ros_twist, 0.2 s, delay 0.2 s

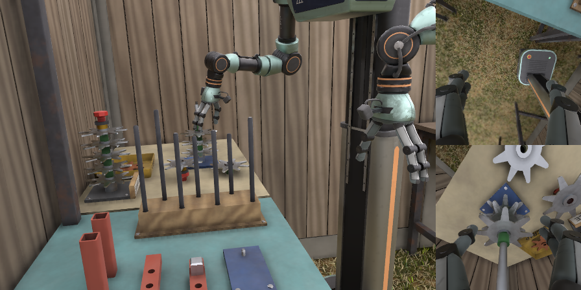R 349 -352 172, 15 -20 -97, 80 59 0, 106, tips 0 -62 146, 12 61 147, -12 62 147. L 203 363 188, 0 0 -100, 0 -100 0, 126, tips 0 75 145, 12 -74 147, -12 -74 147. Base. Camera 755 866 422, -33 -91 -25, -93 36 -5

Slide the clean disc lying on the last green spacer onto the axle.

right_twist: {linear: {x: -0.040, y: 0.126, z: -0.081}, angular: {x: 0.21, y: 0.14, z: -0.82}}
right_gripper: {position: 0.113}
right_thumb: {thumb_x: 0.000, thumb_y: 0.000, thumb_z: 0.000}
right_index: {index_x: 0.000, index_y: 0.000, index_z: 0.000}
right_middle: {middle_x: 0.000, middle_y: 0.000, middle_z: 0.000}
left_twist: {linear: {x: 0.000, y: 0.000, z: 0.000}, angular: {x: 0.00, y: 0.00, z: 0.00}}
left_gripper: {position: 0.126}
left_thumb: {thumb_x: 0.000, thumb_y: 0.000, thumb_z: 0.000}
left_index: {index_x: 0.000, index_y: 0.000, index_z: 0.000}
left_middle: {middle_x: 0.000, middle_y: 0.000, middle_z: 0.000}
cmd_vel: {linear: {x: 0.000, y: 0.000}, angular: {z: 0.00}}
